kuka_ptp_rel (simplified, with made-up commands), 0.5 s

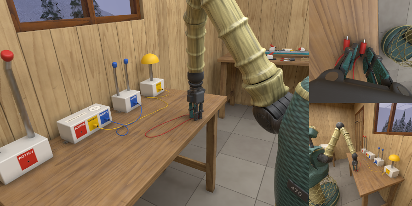R joints 156 13 -78 138 43 -31 51, 182 -638 19, 0 -1 -100, -23 97 -1, 26. Torso joints 466. Base. Camera 662 320 548, -23 -89 -38, -95 28 -8

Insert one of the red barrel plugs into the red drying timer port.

PTP_REL {A1 0.05, A2 -0.10, A3 -0.17, A4 0.00, A5 -0.11, A6 -0.26, A7 0.00}
GRIP(0.3)
